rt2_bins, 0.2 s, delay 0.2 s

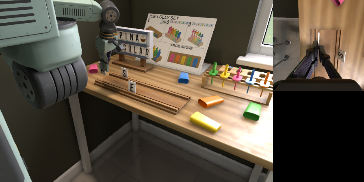R 551 334 100, 1 27 -96, 97 24 7, 2. Camera 123 -398 426, 56 68 -48, 76 -65 -2

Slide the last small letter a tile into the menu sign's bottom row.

0 165 119 136 132 83 133 255
